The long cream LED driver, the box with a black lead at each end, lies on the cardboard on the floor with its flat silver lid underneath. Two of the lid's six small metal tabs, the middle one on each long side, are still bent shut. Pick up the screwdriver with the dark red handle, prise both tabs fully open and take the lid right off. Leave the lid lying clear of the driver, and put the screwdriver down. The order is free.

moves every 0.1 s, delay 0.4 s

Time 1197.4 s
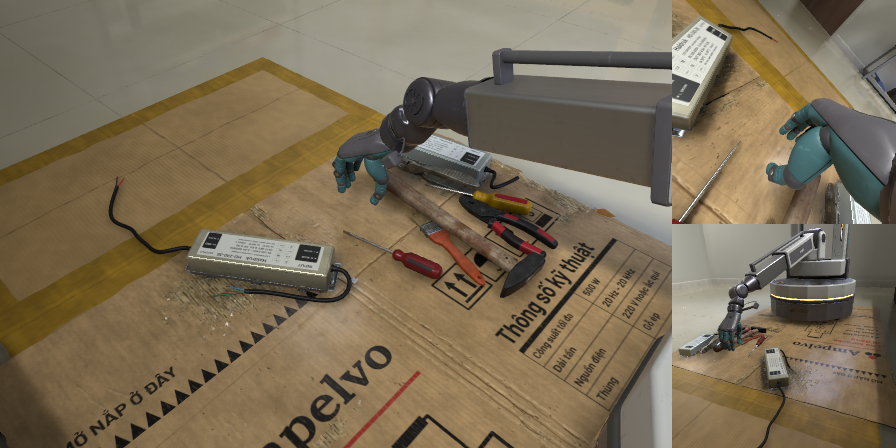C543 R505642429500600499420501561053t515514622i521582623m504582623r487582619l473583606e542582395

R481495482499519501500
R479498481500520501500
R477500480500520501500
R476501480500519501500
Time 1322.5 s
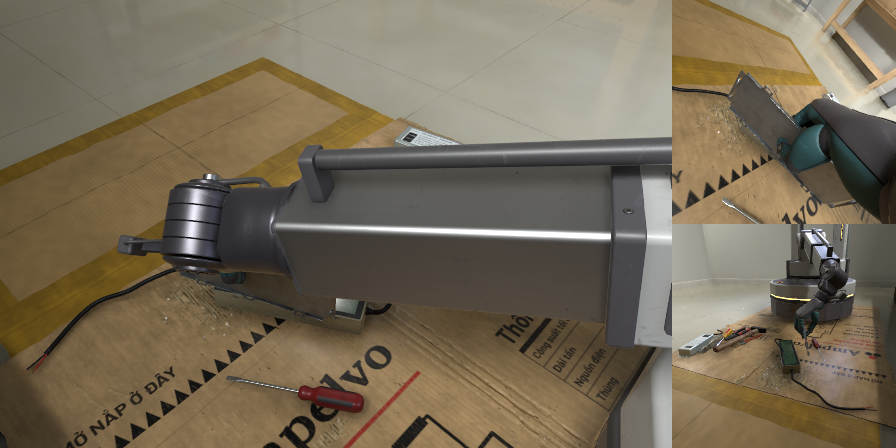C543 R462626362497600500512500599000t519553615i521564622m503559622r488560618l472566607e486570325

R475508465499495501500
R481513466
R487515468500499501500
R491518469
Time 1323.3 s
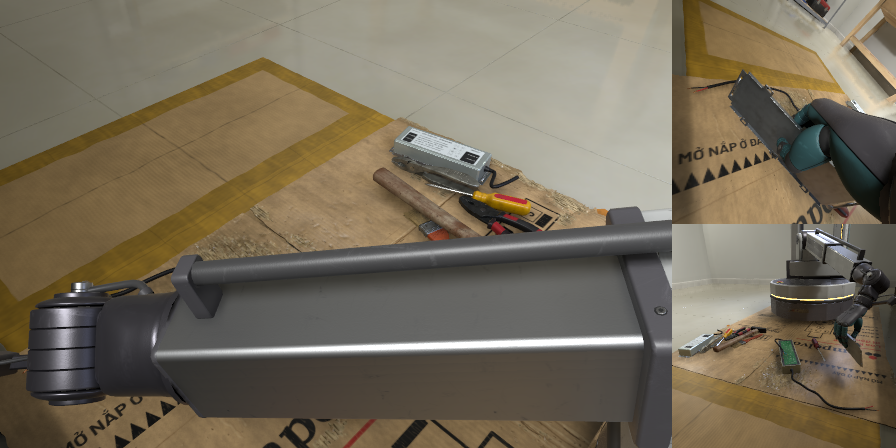C543 R440632333493600499500501600000t519553615i521564622m505559622r488560618l472566607e471576302

R498517489
R499513496
R499510499t499517489i499487497m500486493
R500506500
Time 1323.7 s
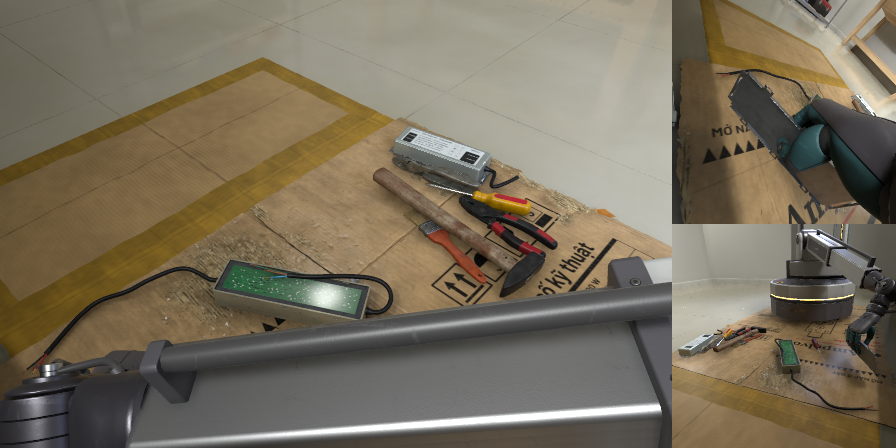C543 R437640322493600500500500600000t519553615i521564622m505559622r488560618l472566607e468583293

hold
Rt499518488i500485495m501486492
hold
Rt498499500i500501500m499500500l501504500
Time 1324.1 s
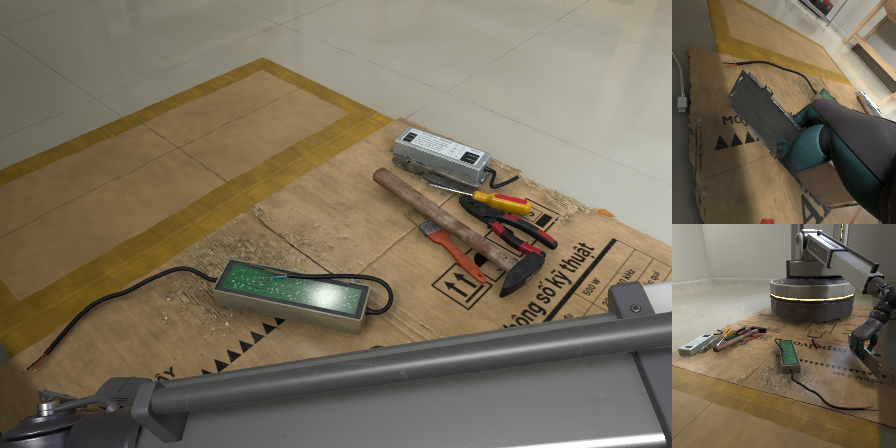C543 R437646320493600499500501600000t519553615i521565622m504559622r488560618l472566607e467587292

Rt497479504m499500500l501513499
Rt497477504l501513499
Rt497475504i500499500m501499500l500512498
Rt498484501l500508499
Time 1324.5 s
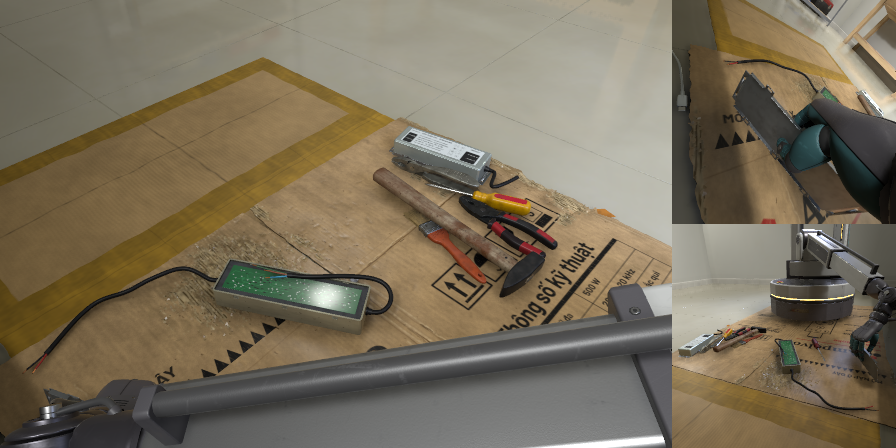C543 R437646320493600499500501600000t519553615i520565622m504558621r488560618l472566607e467587292

Rt498491501
Rt499497500
Rl499504499
Rt500501500
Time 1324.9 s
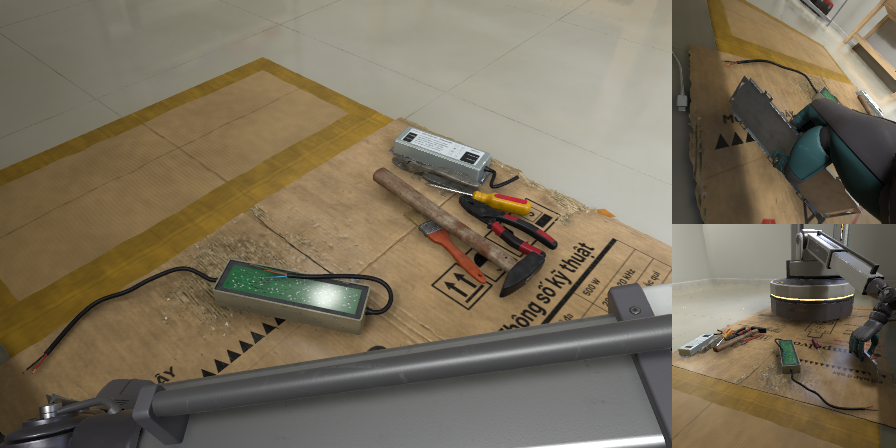C543 R437646320493600499500501600019t515529619i520565622m503559622r488560618l473580606e467587292

hold
hold
R500494502
R501488503
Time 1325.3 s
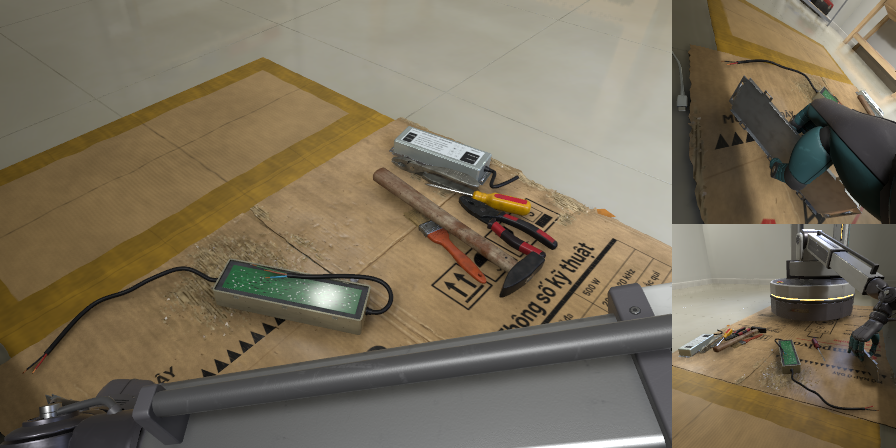C543 R437646320493600499500501600024t514523620i520565622m504558622r488560618l472586605e467587292

R501485504
R501485505499500500500
R501487507497500500500
R502491510495500501500
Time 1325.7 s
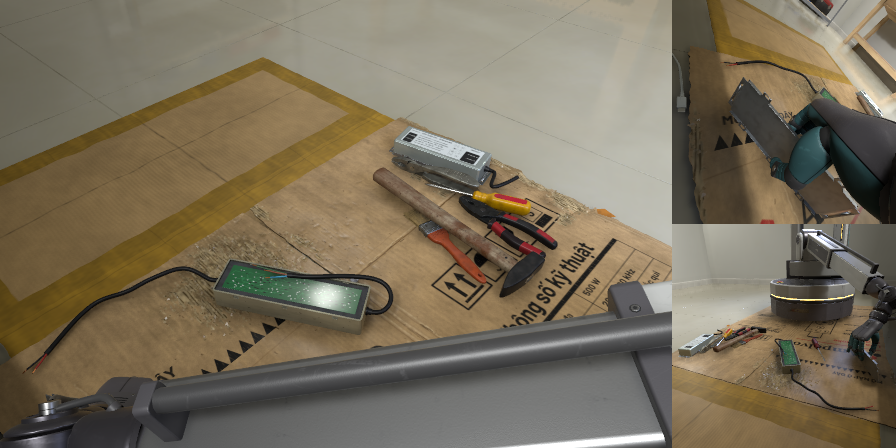C543 R437644321493600499500501600023t514524620i520565622m504558622r488560618l472587605e468585292

R503499514490500502500
R504505517486500503500
R504509518484499504500
R504511516483499504500
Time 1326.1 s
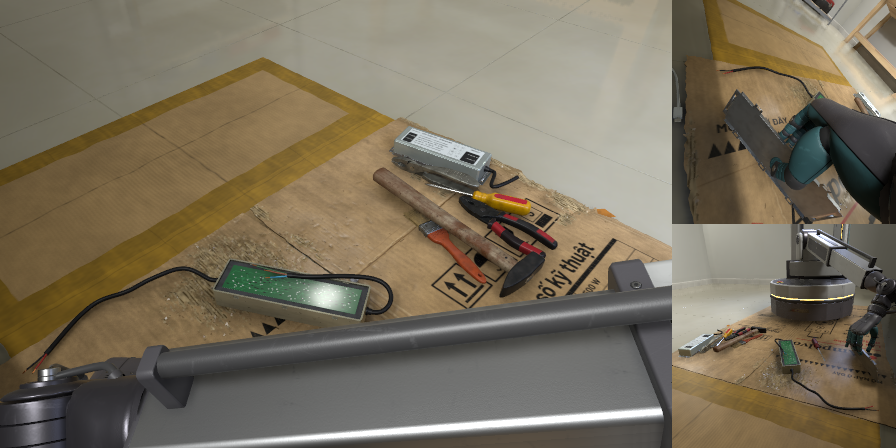C543 R438639323493600495500505600023t514524620i520565622m504558622r488560618l472587605e469580296

R503512515482500504500
R503512514483500504500
R503512512485500504500
R502512510486500503500t499498501
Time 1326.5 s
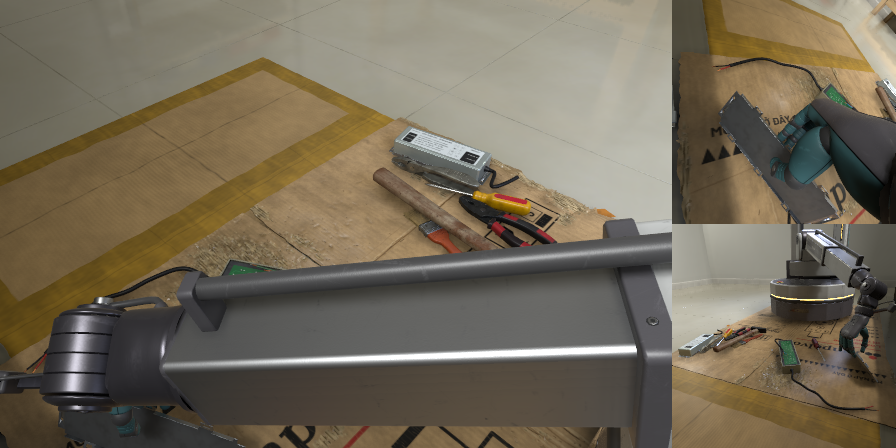C543 R439642329488596474499526597023t514524620i520565622m504558622r488560618l472587605e473579311

R502511508489500502500t499496501
R501509506491500502500t499496502
Rt499496501
hold
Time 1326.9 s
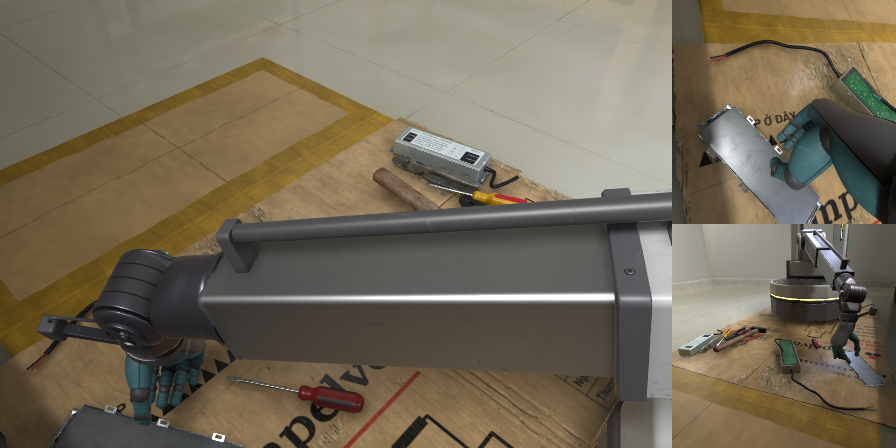C543 R440647333483587453497547588023t514524620i520565622m504558622r488560618l472587605e476583326

R500500500
hold
R500499501t502505501i501507501m500513501r500512502l500489503
R501491503t502502501i501510501m500515501r500513502l500491502
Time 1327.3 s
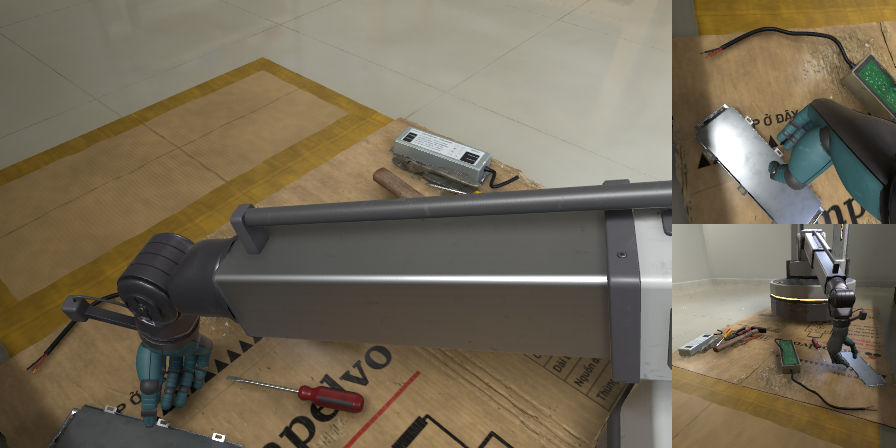C543 R440649335481582446496554584028t513519621i520565622m504558622r488560618l472587605e477585331

R502482505t502498500i501512500m500518500r500513501l501495501
R503473508t501492500i500512500m500514500r500513500l501504499
R504469511t500489500i500511500m500513500r500513500l500508498
R509469516501501499500t500488500i500511500m500512500r500514500l500509498
R515473521504503497500t500488500i500511499m500511500r500512500l500508497
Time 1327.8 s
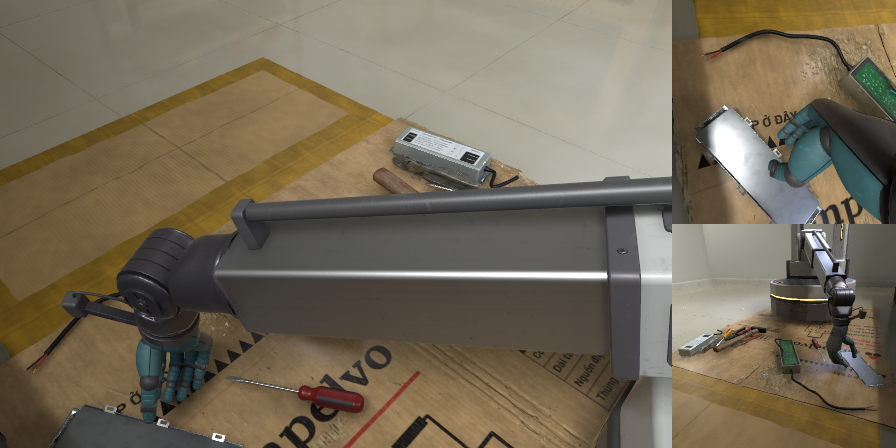C543 R440646336481582447496554584038t514521622i521574623m504573623r488572620l472579607e477582332

R523482527506505496500t500489500i500511498m500511500r500512500l500508497
R529490530508505495500t500489500i500511498m500511500r500509500l500508497
R532495532509506494500t500489500i500510497m500511500r500511500l500508496
R533497533510506493500l500507497
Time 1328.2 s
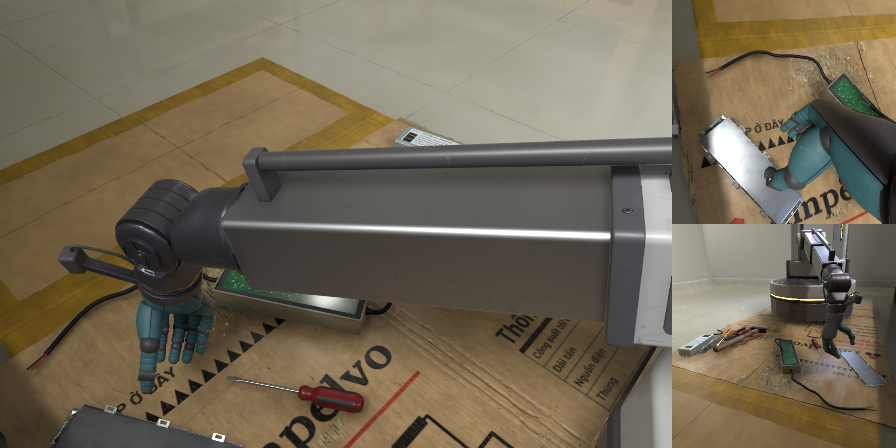C543 R444633342482584449498552586066t515507622i521588623m504588623r488589620l472589604e480571336

R533498533510506493500
R533498533510506493500
R533498532510507494500
R532499532510506494500
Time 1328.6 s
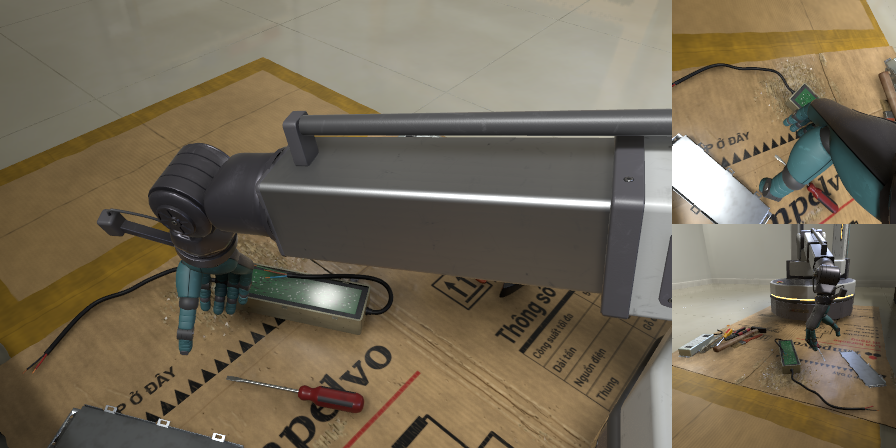C543 R457630356485591461510540591092t515494622i521600620m504601623r488602620l472598600e488568340

R528504530508505494500
R523510527507504495500
R515515520504503497500
R507518514
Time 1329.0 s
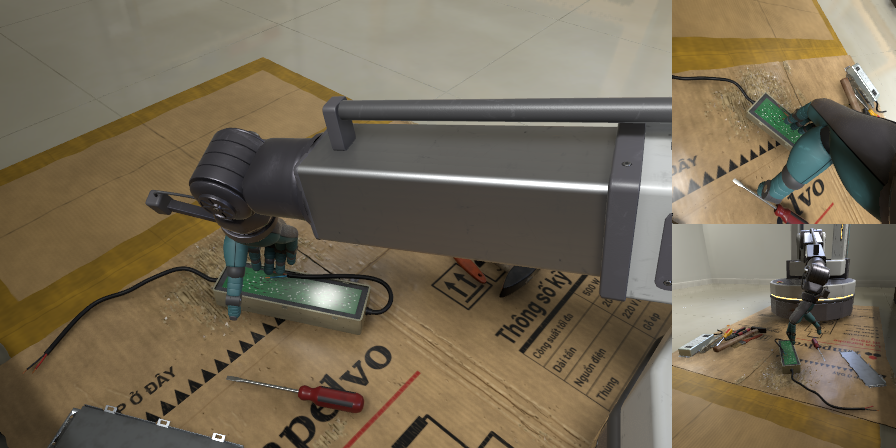C543 R471629370490596475521526594093t515493622i521601620m504602623r488603620l472600599e496568344

R503518510
R502516508
R501509504
R500504501
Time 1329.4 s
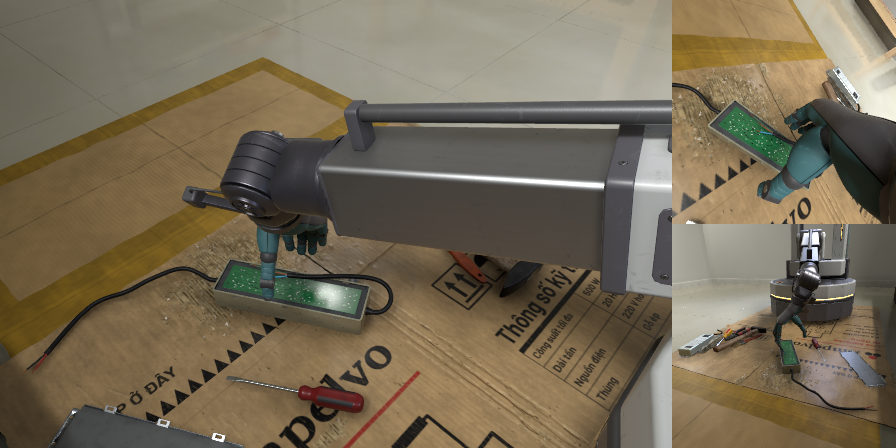C543 R478635378494598481526520595093t515493622i521601620m504602623r488603620l472600599e499573349

hold
hold
R500508499502500500500t500501500i500499501m500498500r500499500l500499501
R500517499503500499500i500499500m501500500r500496500l500497502
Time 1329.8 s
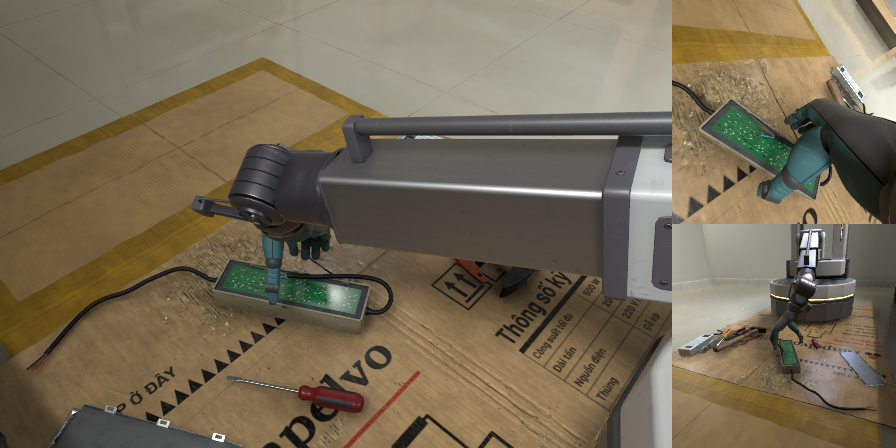C543 R479639381494598481526520595093t515493622i521601620m504602623r488603620l472600599e499577351

R500520499503500499500t501513502i500494502m500496501
R500518500t500501500i500499500m500499500r500500499l500499500
R500516500t500502500i500498500r500499500l500499500
R499513500t500517500i500491502m500494500
R500508500t500498499i500499500m500499500
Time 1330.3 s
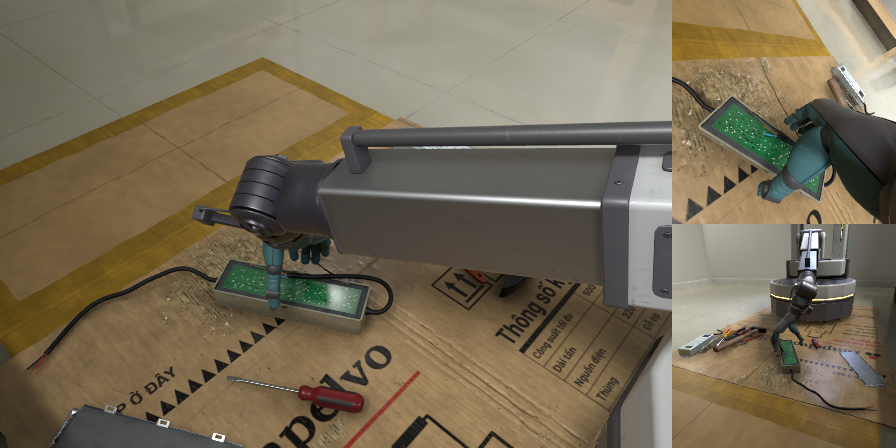C543 R479644380495599484526517595093t515494622i521600620m504602623r488600620l472598600e498582350

Rt500506500i500497501m500497500l500501500
Rt500490499i500505499m500502500l500499501
Rt500494499
Rt500498499i500498500m500499499r500499500l500502499
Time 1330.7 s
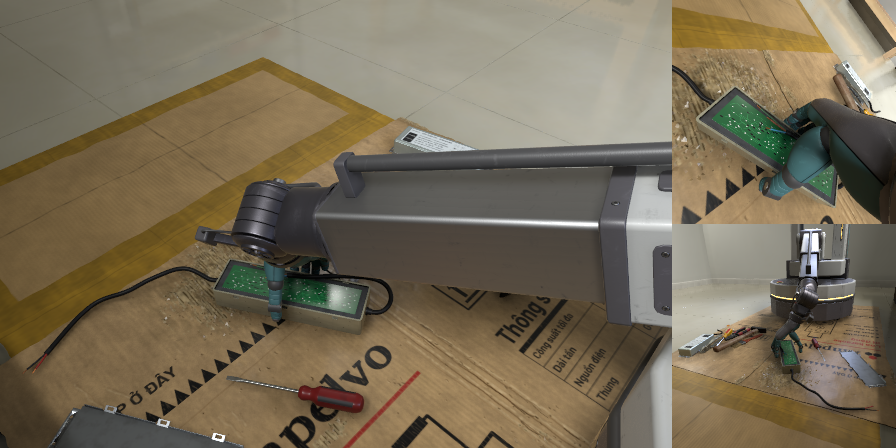C543 R478650380495599485526516595076t515505623i521594622m504597623r488599620l472597601e498587349

Rt500503499i500495501m500496499r500496500l500501500
Rt500504500i500497501m500496500l500498501
Rt500505500i500498500m500494500r500496500
Rt500504500i500496501m500494500r500496500l500496502
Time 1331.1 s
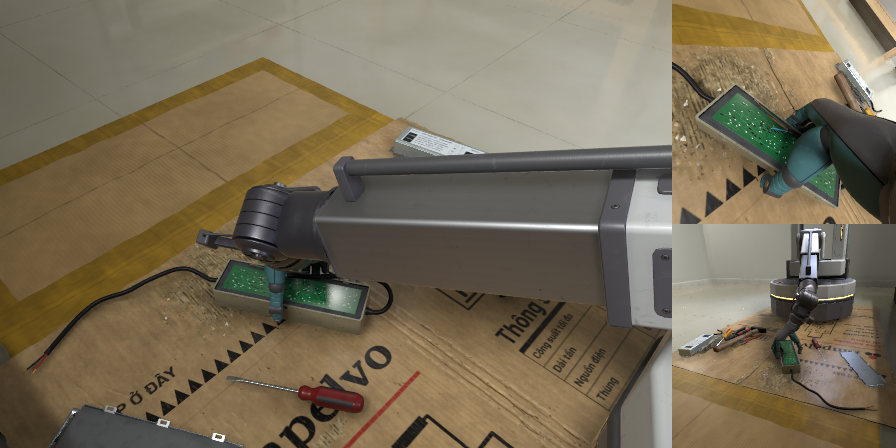C543 R479650380495599485526516595085t515498622i521597621m504598623r488599620l472596601e498587350

Ri500493501m500495500l500496502
Rt500503500i500490501m500495500r500496500l500496502
Ri500497500m500500501r500496500l500496502
Rt500499500i500498500m500499500r500496500l500496502
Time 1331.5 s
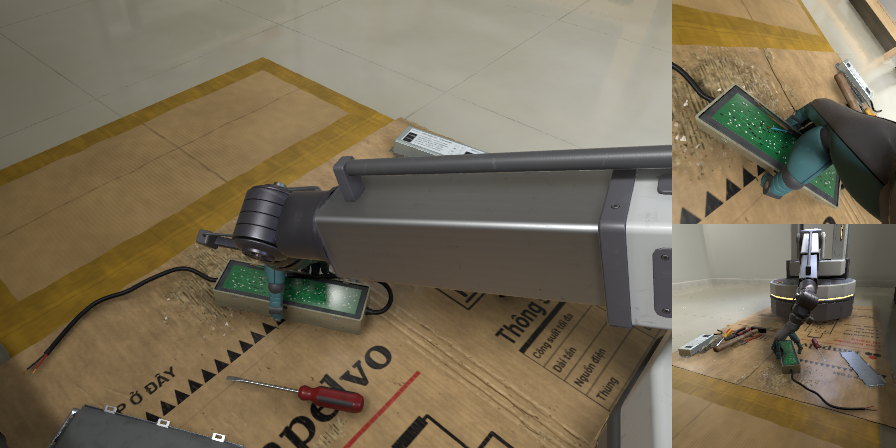C543 R479650380495599485526516595074t515503622i521592622m504592623r488594620l472595602e498587350

Rt500517499i499489501m500495500r500494500l500494502
Rt502535494i499478500m500489499r500494500
Rt504548486i499469498m500484498r500494500l501496501
Rm500484498r500494500
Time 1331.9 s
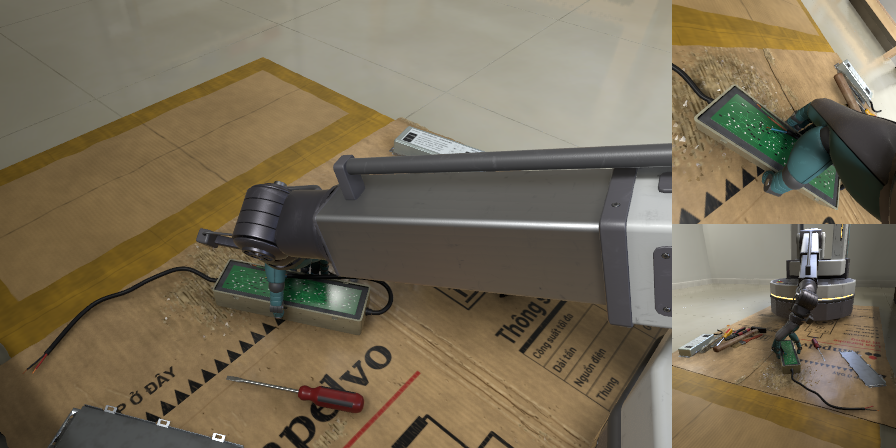C543 R479650380495599485526516595069t515505622i521589622m504590623r488589620l472590604e498587350

Rt502546486i499470497
Rt502547485i499469497m500483498l500499500
Rt502547484i500468496m501483497
Rt503548483i500468496m501482497l500501500
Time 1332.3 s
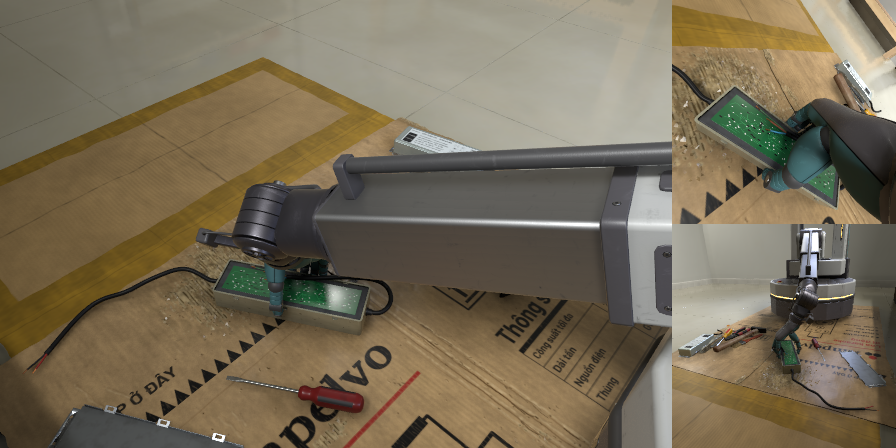C543 R479650380495599485526516595063t517509622i521587623m504588623r488588620l472586605e498587350

hold
hold
hold
Rt503548482i499467496m500481497l500498501
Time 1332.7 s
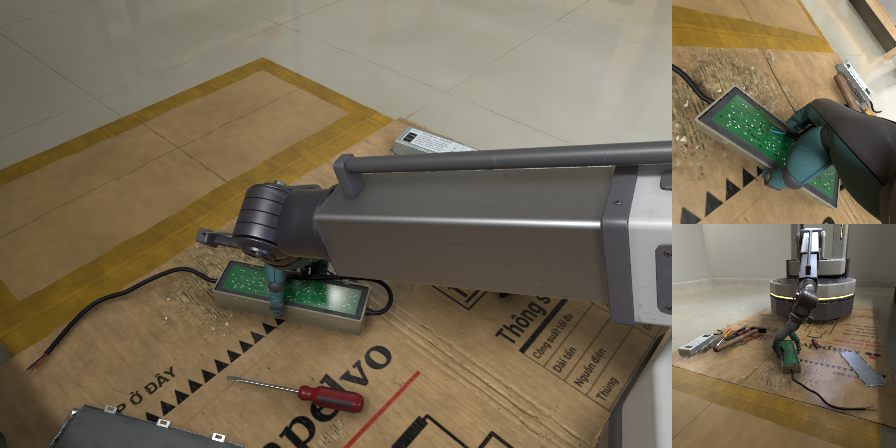C543 R479650380495599485526516595063t517509623i521587623m504587623r487588620l472586605e498588350

hold
hold
R499498499503501499500l500497501
R499494498505501499500
R499491498506500499500
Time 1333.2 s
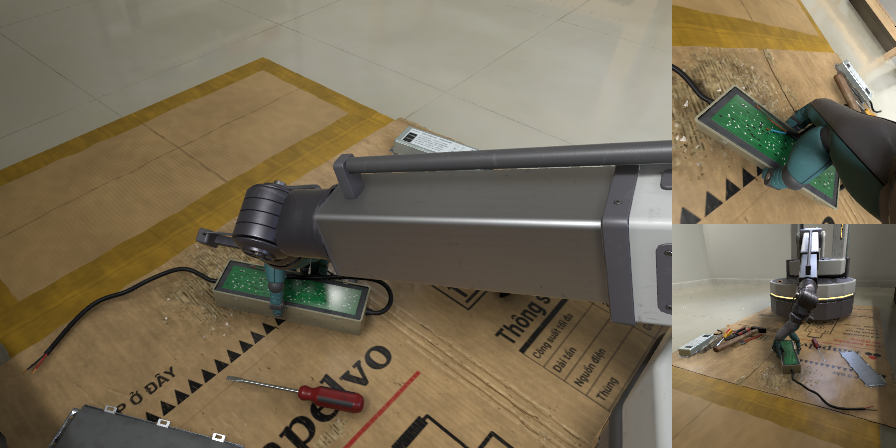C543 R479650380495599485526516595063t517510623i521587623m504587623r487588620l472586605e498588350

R499489498505500499500
R499490499504500499500t501549482r501494500l501497501
hold
hold
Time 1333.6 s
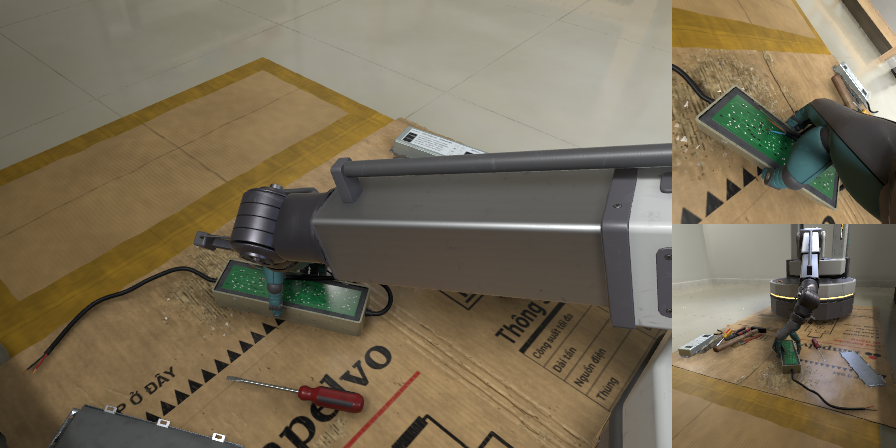C543 R478649380496599489526511596063t518509623i520587623m504587623r487587620l472585606e497587347

hold
R500496500503500499500
R499494501508500498500
R498492501513499497500
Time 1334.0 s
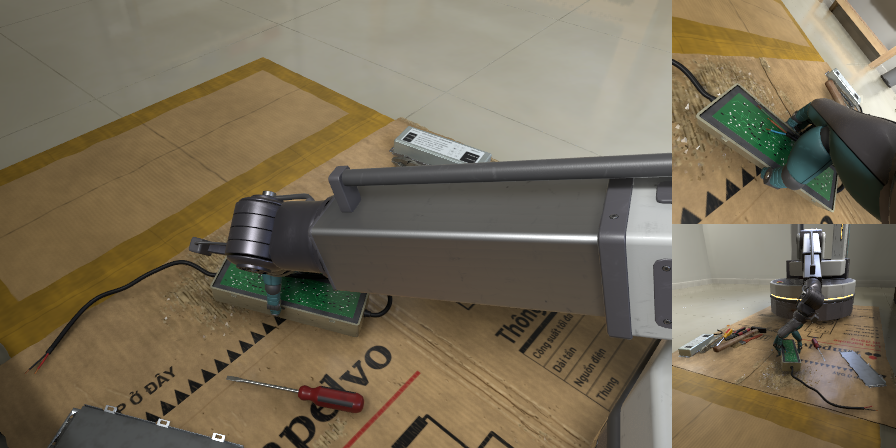C543 R478647380497600494526507596063t519509623i520586623m504587623r488586620l472583606e497586345

R497492501516498496500
R497489500517498495500
R496489499518499495500
R497491499518499496500
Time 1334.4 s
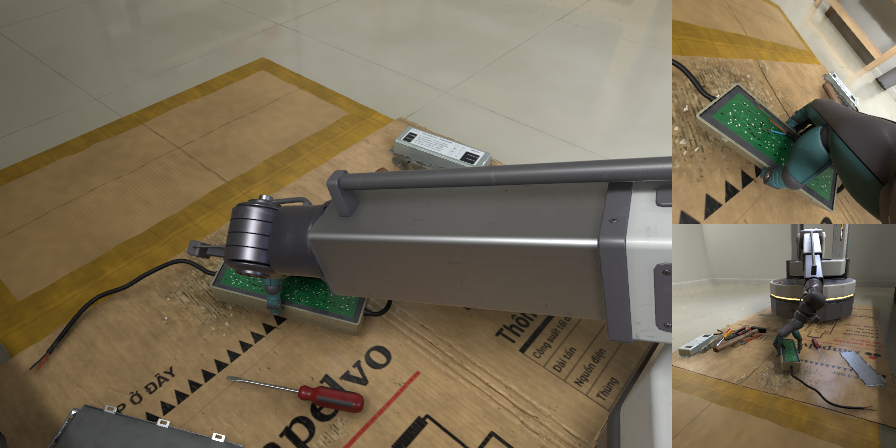C543 R478647380499600501526499596063t519509623i520586623m504587623r488586620l472583606e496588341

R497494499518499496500
R497495500518499496500
R496497500518499496500
R497499500518500496500t501550481r500494500l500497501
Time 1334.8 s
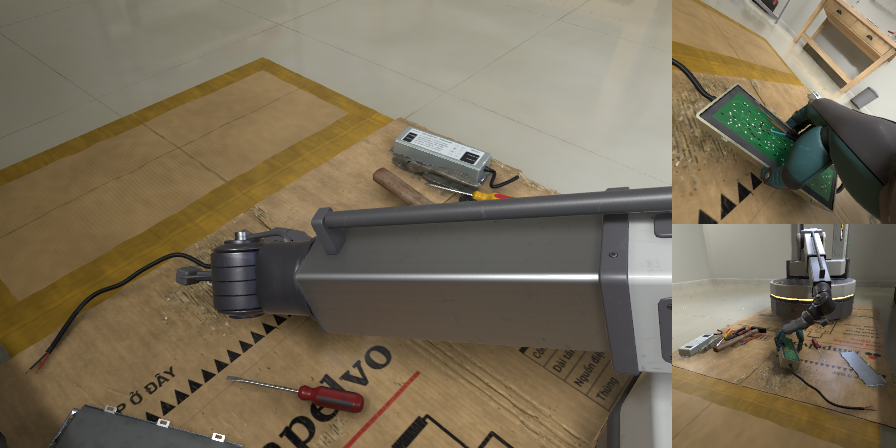C543 R477644381506596526523473594063t519509623i520586623m503586623r488586620l472583606e492593332

R497499500518500496500
R497500500517500496500
R497500500516500496500
R498500500513501497500
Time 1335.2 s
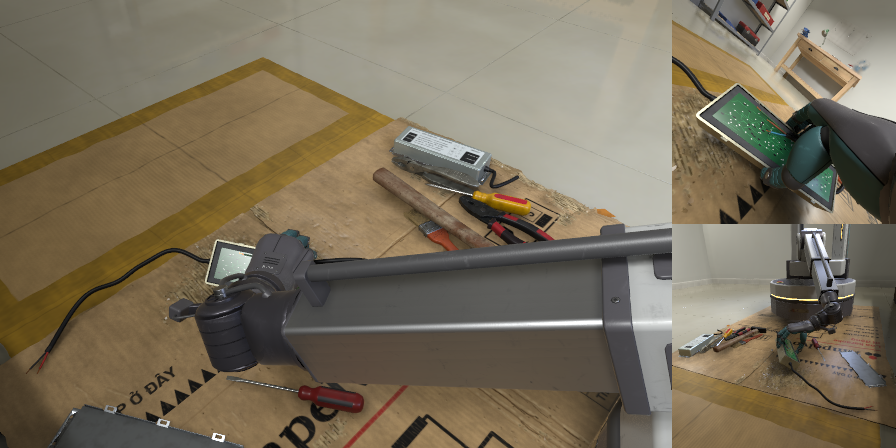C543 R476643382511586550520449584063t519509623i520586623m503586623r488585620l472583606e490604326

R498499499509500499500
R499498499504500499500
hold
hold
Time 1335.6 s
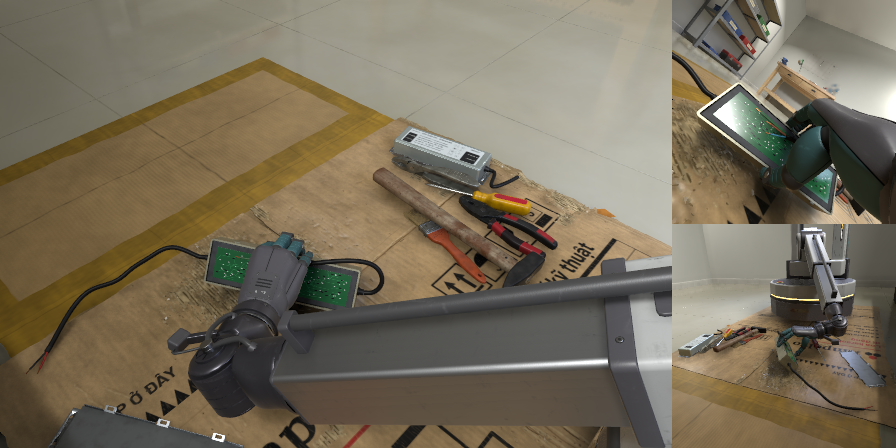C543 R475643383515571569516429569062t520508623i520585623m503585623r487584620l472581607e487615323

hold
hold
R500500500t498551481r501495499l501498500
R500503500
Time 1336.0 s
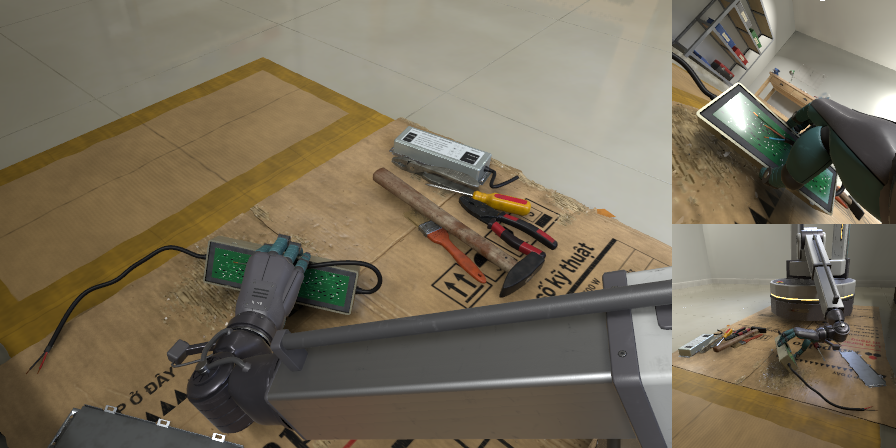C543 R475643383516567572515426565062t520508623i520585623m503585623r487584620l472581607e486617322

R500504500
R500503499r500494500l500502500
hold
hold
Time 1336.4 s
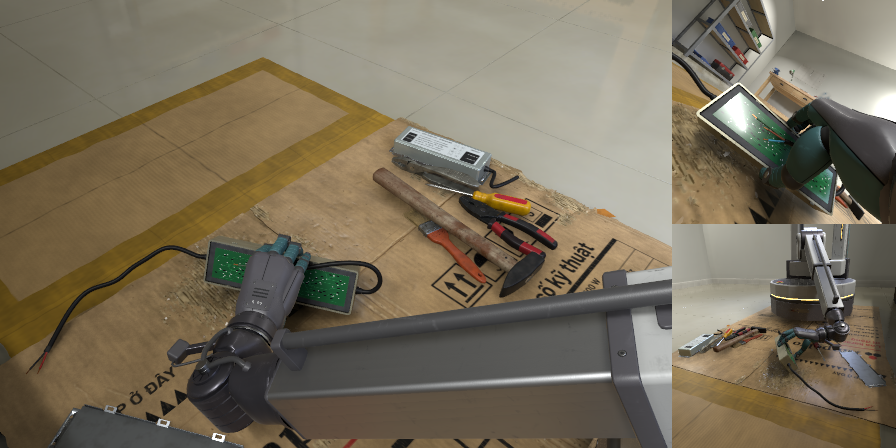C543 R475644383516567572515426565062t520508623i520585623m503585623r488584620l472581607e486618322

Rl500498500
hold
hold
R500500500t501551481l499503499
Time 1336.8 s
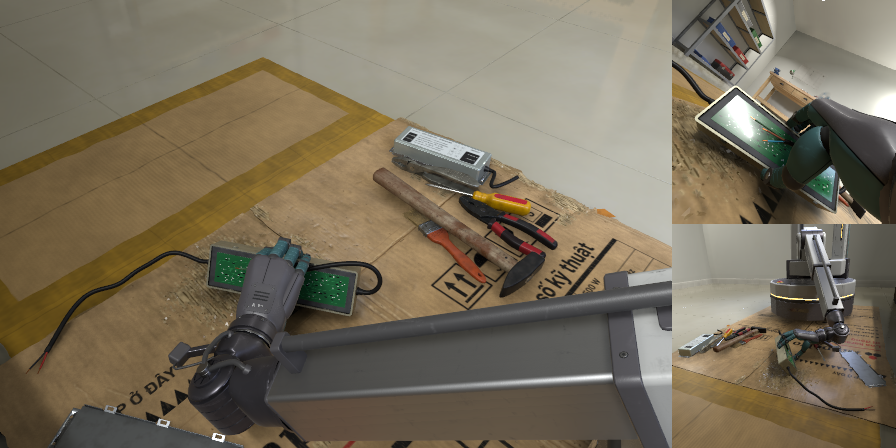C543 R475645383516567572515426565062t518508623i520585623m503585623r488585619l473583606e486619322

R500501500l500498501
hold
Rl500503499
Rl500499500
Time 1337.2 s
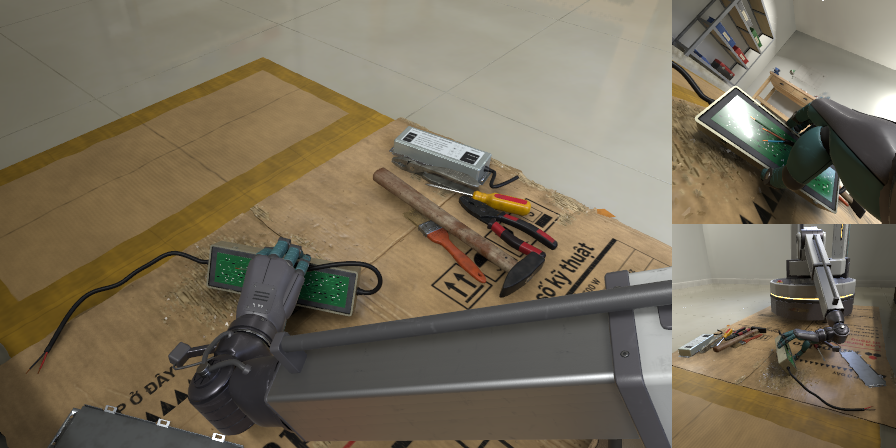C543 R475645383516567572515426565062t518508623i520585623m503585623r488585620l473583606e486620322

hold
Rt499527495i500493500m500499500r500499500l499500500
Rt498488499i500501500m500501500r500499500
Rt498489498i500499500m500499500r500499500l500501500
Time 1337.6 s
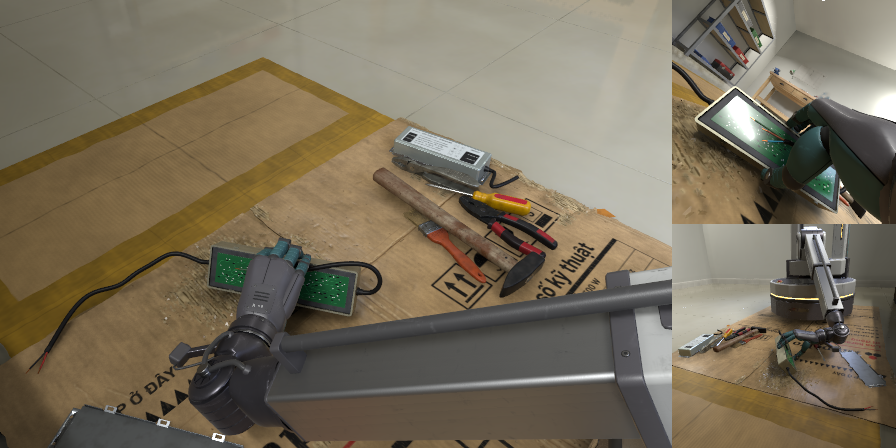C543 R475645383516567572515426565062t518508623i520585623m503585623r488585620l472584606e486620323

Rt498489498r500499500
R500504500i500499500m500499500
Rt500501501
Rt501506502
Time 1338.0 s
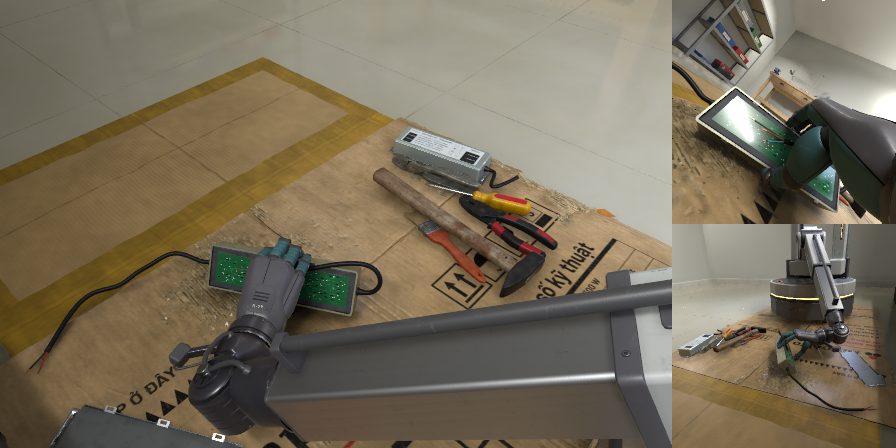C543 R475645383516567572515426565068t518504623i520586623m503587623r488585620l472584606e486620323

Rt501506502
Rt500503501i500499500
Rt500503500i500499500
hold
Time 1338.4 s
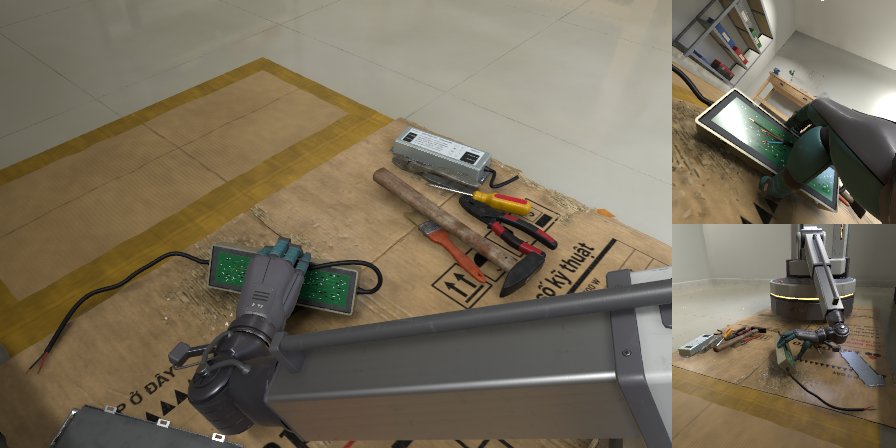C543 R474645383516567572516426565073t516499622i520587623m503586623r487586620l472584606e486620322

hold
Ri500499500
hold
R500500499495500501500
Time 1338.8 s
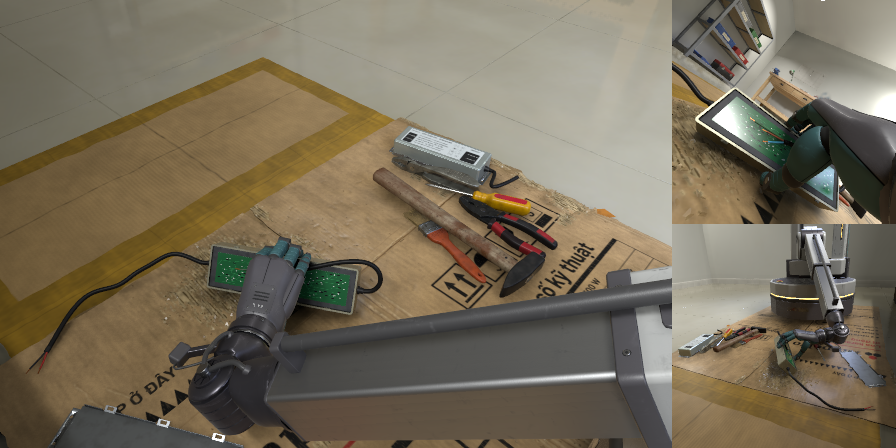C543 R475645384516567573515426565068t517504624i520587623m503587623r487586619l472584606e486620323

R500498499490500503500
R500496498486500504500i500499500
R500495498483500504500t500501500
R500494497482500504500t500502500
